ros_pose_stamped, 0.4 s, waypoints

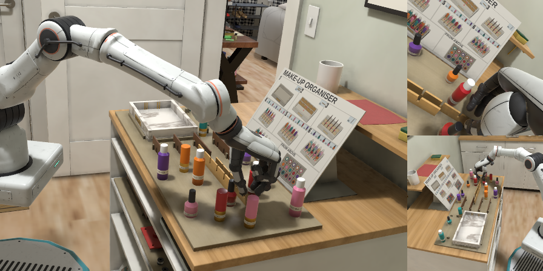R 799 -167 74, 5 2 -100, 91 41 5, 14, tips 21 48 177, 33 84 178, 9 84 178, -14 57 94, -30 56 84. Camera 702 -1221 668, -3 92 -40, 99 7 8
pose: {position: {x: 0.7989, y: -0.1669, z: 0.0740}, orientation: {x: 0.542, y: 0.840, z: 0.020, w: 0.016}}
gripper: {position: 0.0144}
thumb: {thumb_x: 0.0209, thumb_y: 0.0485, thumb_z: 0.1769}
index: {index_x: 0.0333, index_y: 0.0842, index_z: 0.1784}
middle: {middle_x: 0.0086, middle_y: 0.0842, middle_z: 0.1781}
ring: {ring_x: -0.0141, ring_y: 0.0570, ring_z: 0.0938}
little: {little_x: -0.0299, little_y: 0.0556, little_z: 0.0845}

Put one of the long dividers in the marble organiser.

pose: {position: {x: 0.7992, y: -0.1661, z: 0.0527}, orientation: {x: 0.542, y: 0.840, z: 0.022, w: 0.015}}
gripper: {position: 0.0003}
thumb: {thumb_x: 0.0215, thumb_y: 0.0579, thumb_z: 0.1769}
index: {index_x: 0.0334, index_y: 0.0736, index_z: 0.1785}
middle: {middle_x: 0.0086, middle_y: 0.0754, middle_z: 0.1781}
ring: {ring_x: -0.0144, ring_y: 0.0569, ring_z: 0.0943}
little: {little_x: -0.0301, little_y: 0.0560, little_z: 0.0840}
